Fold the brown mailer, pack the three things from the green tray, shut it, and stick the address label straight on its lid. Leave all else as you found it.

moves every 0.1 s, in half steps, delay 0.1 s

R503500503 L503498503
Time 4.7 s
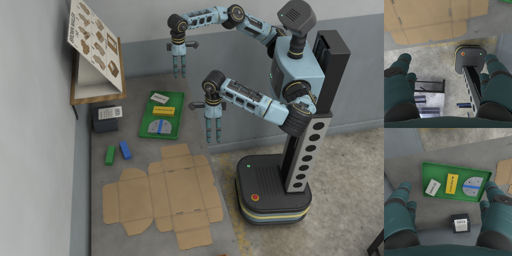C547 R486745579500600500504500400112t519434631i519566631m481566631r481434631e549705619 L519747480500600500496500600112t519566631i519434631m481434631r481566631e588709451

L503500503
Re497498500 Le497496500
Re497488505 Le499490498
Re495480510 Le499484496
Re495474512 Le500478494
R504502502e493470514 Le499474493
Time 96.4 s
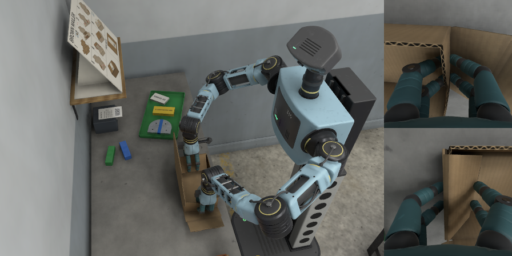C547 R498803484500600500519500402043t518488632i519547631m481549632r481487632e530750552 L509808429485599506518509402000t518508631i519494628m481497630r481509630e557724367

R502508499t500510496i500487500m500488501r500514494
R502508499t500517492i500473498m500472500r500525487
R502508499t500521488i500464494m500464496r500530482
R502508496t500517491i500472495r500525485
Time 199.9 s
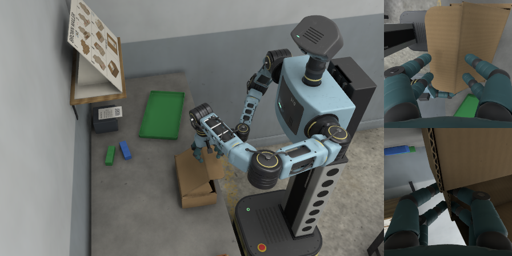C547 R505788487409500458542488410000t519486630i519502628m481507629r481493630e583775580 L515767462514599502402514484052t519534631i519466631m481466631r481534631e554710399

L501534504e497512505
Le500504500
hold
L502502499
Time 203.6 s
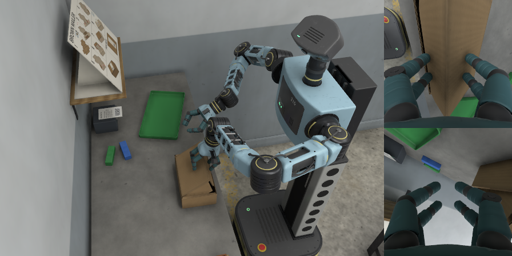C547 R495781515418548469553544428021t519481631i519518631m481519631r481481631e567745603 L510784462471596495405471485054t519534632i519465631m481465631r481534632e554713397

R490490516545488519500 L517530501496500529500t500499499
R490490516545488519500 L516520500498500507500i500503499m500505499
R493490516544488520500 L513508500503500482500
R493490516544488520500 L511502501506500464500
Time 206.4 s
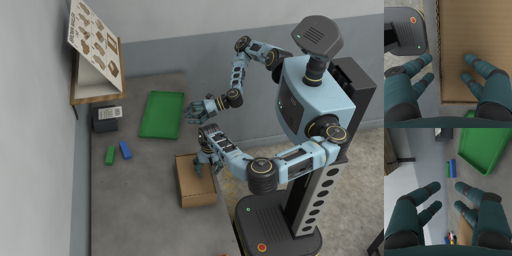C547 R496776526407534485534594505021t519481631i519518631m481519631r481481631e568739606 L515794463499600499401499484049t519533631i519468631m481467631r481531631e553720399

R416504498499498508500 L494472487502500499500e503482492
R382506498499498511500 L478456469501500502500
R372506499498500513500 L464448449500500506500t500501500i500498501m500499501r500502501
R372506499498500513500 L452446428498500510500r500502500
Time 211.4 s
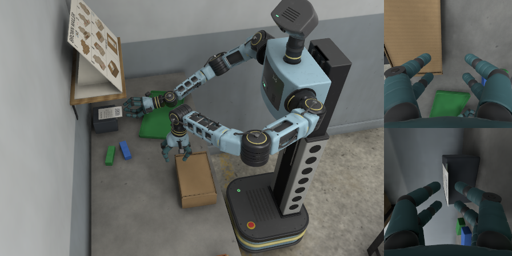C547 R419795559402514483513599502021t519481631i519518631m481519631r481481631e536761604 L482773467487599498402486485053t519534631i519465631m481466631r481534631e550711421

R468502493
R474502494
R480500496
hold
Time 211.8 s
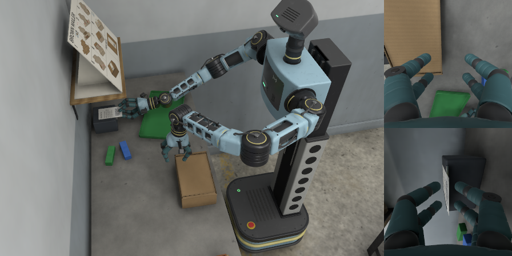C547 R413796558402513483513599502021t519481631i519518631m481519631r481481631e532760597 L482773467487599498402486485053t519534631i519465631m481466631r481534631e550711421

hold
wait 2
R503496500
hold
hold
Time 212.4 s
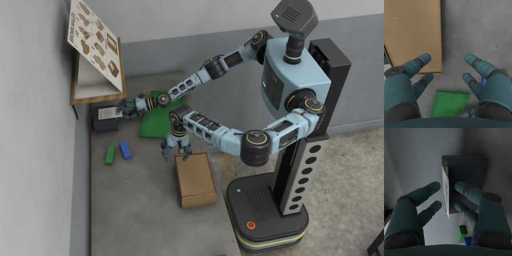C547 R411796558402514483513599502021t519481631i519518631m481519631r481481631e531760595 L482773467487599498402486485053t519534631i519465631m481466631r481534631e550711421

R504494502
hold
hold
hold
hold
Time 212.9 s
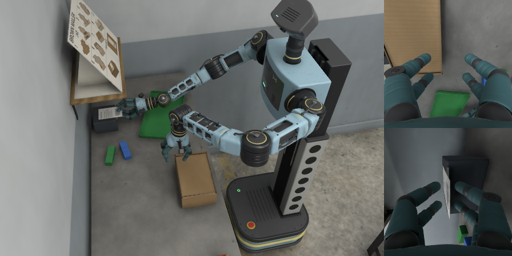C547 R411796558402514483513599502021t519481631i519518631m481519631r481481631e531760595 L482773467487599498402486485053t519534631i519465631m481466631r481534631e550711421

Rt500505500i500496500m500495500r500504500
hold
Rt500506500r500504500
Rt500506500i500496500m500495500r500504500
Rt500506500i500496500m500495500r500504500
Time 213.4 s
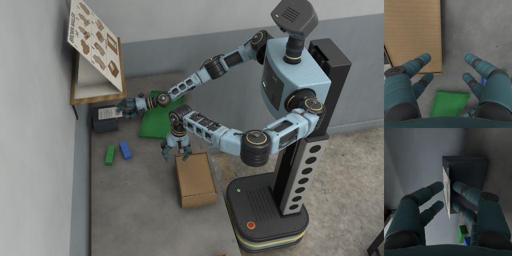C547 R411796558402514483513599502010t519488631i519514631m481514631r481486631e531760595 L482773467487599498402486485053t519534631i519465631m481466631r481534631e550711421

Rt500506499i500496500m500495500r500504500
Rt500506499i500496500m500495500r500504500
Rt500504500i500496500m500495500r500504500
Rt500501500i500496500m500495500r500504500
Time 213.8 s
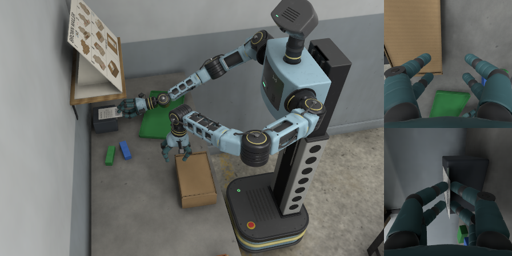C547 R411796558402514483513599503000t519494631i519510631m481508631r481490631e531760595 L482773467487599498402486485053t519534631i519465631m481466631r481534631e550711421

Rt500499500i500496500m500500499r500504500
Ri500496500m500501499r500504500
Rt500503499i500498499m500496498r500502499
Rt500508497i500494497m500489496r500507496
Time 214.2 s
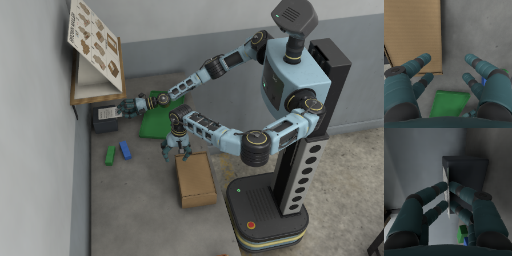C547 R411796558402514483513599503000t519493631i519507631m481508631r481493631e531760595 L482773467487599498402486485053t519534631i519465631m481466631r481534631e550711421

Rt500511495i500488493m500483493r500512493
R506496500t500511494i500485492m500484492r500514492
R511494501t500511495i500486493r500514493
R515492503499500498500t500510495
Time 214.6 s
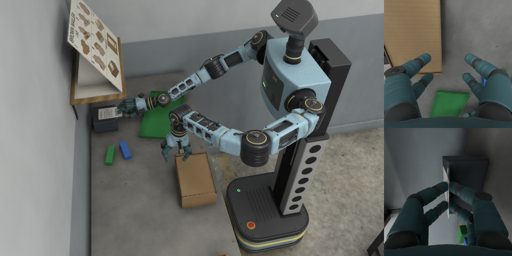C547 R411796558402514483513599503000t519495630i519506630m481506630r481494630e531760595 L482774467487599498402486485053t519534631i519465631m481466631r481534631e550711421

R521488503m500485493
R524482503
R525478505
R531474505
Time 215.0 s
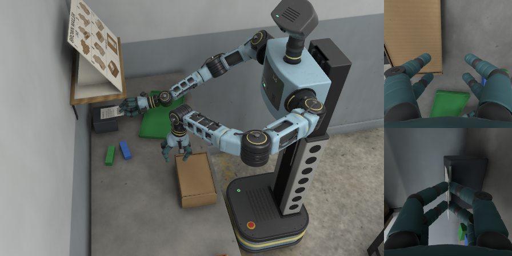C547 R414794559403514483514599502000t519495630i519506630m481505631r481494630e533760599 L482773467486599498402486485053t519534631i519465631m481466631r481534631e550711421

R536466506
R543454508
R546442508
R539444506
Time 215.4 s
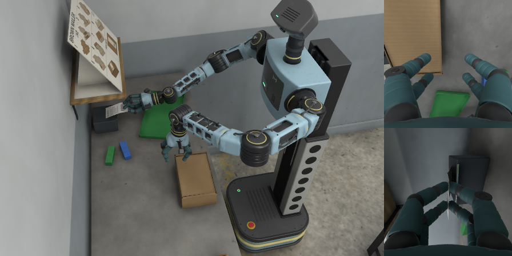C547 R420788560403514483514599502000t519495630i519506630m481505631r481494630e536759607 L482773467487599498402486485053t519534631i519465631m481466631r481534631e550711421

R525462502
hold
hold
hold
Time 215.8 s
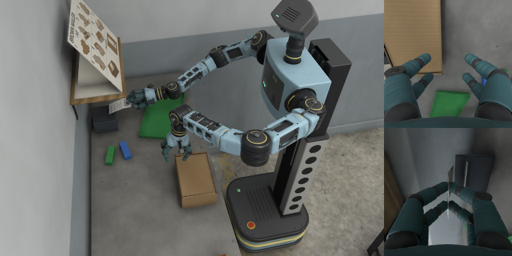C547 R424783561403514483514599502000t519495630i519506630m481505631r481494630e538756614 L482773467487599498402486485053t519534631i519465631m481466631r481534631e550711421

hold
hold
Re487480503
Re475462508
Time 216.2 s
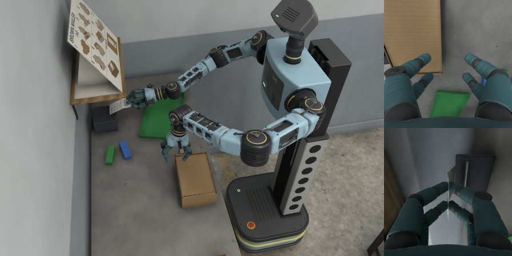C547 R424783561403514483514599502000t519495630i519506630m481505631r481494630e538756614 L482773467487599498402486485053t519534631i519465631m481466631r481534631e550711421

Re467448510
Re468444509
Re466442503
Re467442499
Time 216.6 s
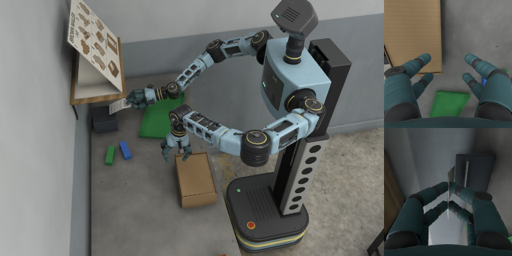C547 R424783560402514483514599502000t519495630i519506630m481505631r481494630e532747616 L482773467487599498402486485053t519534631i519465631m481466631r481534631e550711421

Re466440495
R506496498e469444492 L503500495t500495500i500505500m500505500r500495500
R530492474502500499500e476454494 L510506465
R560486441502500496500 L517512428t500495500i500505500m500505500r500495500
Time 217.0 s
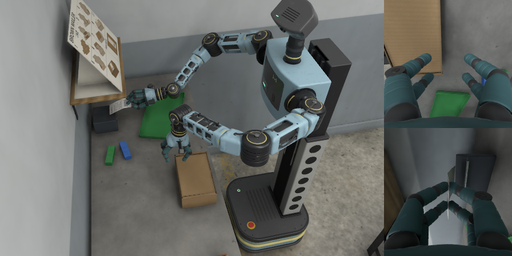C547 R425782560402514483514599502000t519495630i519506630m481505631r481494630e527737615 L482774466487599498402486485046t519531631i519468632m481469631r481531631e551711420

R585482414 L525520397t500495500i500506500m500505500r500495500
R597480401502500496500 L528522382t500496500i500505500m500505500r500495500
R600478399502500496500 L528524379t500493498i500510497m500509498r500491498
R600478399 L526522383t500499500i500502500m500502500r500498500e556508455
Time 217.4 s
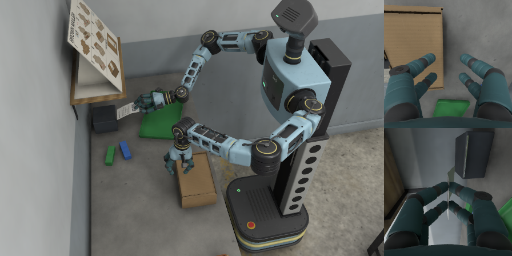C547 R439779545403516483516599503000t519495630i519506630m481505631r481494630e526736614 L486777448486599498402486485034t519525631i519475631m481475631r481525631e560714411

R599478397500500497500 L521516417
R599480397500500497500e478512450 L514508454i500498501
R600480399500500494500
R600482401
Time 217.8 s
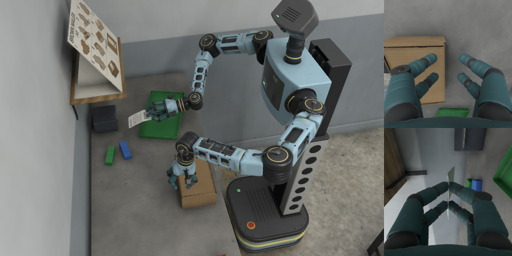C547 R453777530403518483518598503000t519495630i519506630m481505631r481494630e524738610 L488779437486599498402486485034t519525631i519475631m481475631r481525631e565714407

R600484401
R601490400500500497500 L501498502
R601492400500500497500
R603496402500500494500
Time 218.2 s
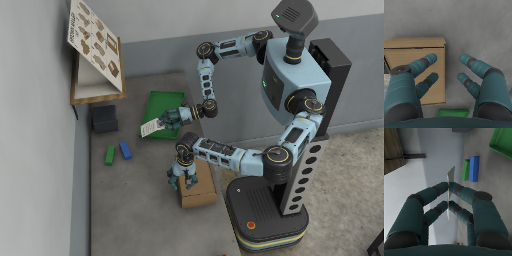C547 R471774512404521483520598504000t519495630i519506630m481505631r481494630e521743594 L488779437487599498402486485034t519525631i519475631m481475631r481525631e565714407

R601500403e500530395
R601500403
R601502403500500497500
R601500403500500494500
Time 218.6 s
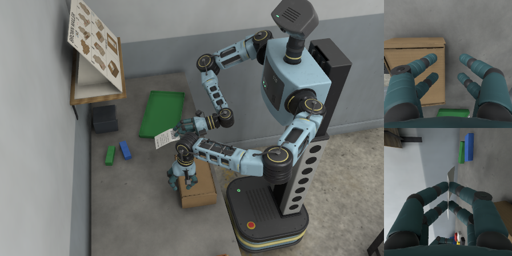C547 R487775495404523484522597504000t519495630i519506630m481505631r481494630e521748577 L488779437487599498402486485034t519525631i519475631m481475631r481525631e565714407

R601502403
R597500404
R587502405500500497500
R574502405
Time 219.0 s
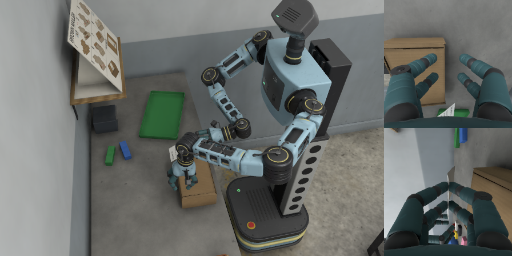C547 R501775481404525484525597504000t519495630i519506630m481505631r481494630e526752562 L488779437487599498402486485034t519525631i519475631m481475631r481525631e565714407

R556504405
R538504409
R522502434499498498500
hold
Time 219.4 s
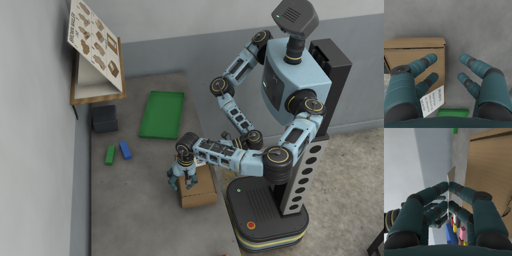C547 R510776463405526485525597504000t519495630i519506630m481505631r481494630e537753543 L488779437487599498402486485034t519525631i519475631m481475631r481525631e565714407

R504500489
hold
Rt500509496i500485492m500486493r500515492
hold
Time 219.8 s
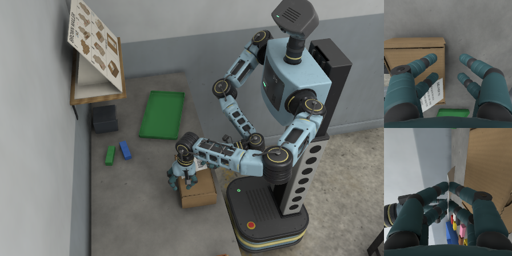C547 R511776462405526484526597504000t519495630i519506630m481505631r481494630e537753542 L488779437487599498402486485034t519525631i519475631m481475631r481525631e565714407

hold
hold
R501500504
R500502506
hold
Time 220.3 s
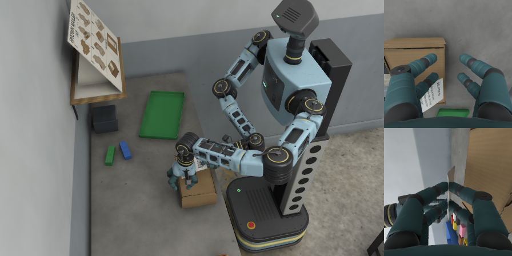C547 R511776462405526484526597504000t519495630i519506630m481505631r481494630e537753542 L488779437487599498402486485034t519525631i519475631m481475631r481525631e565714407

hold
hold
R501512504 L500504537
R498526507500498497500 L499510569
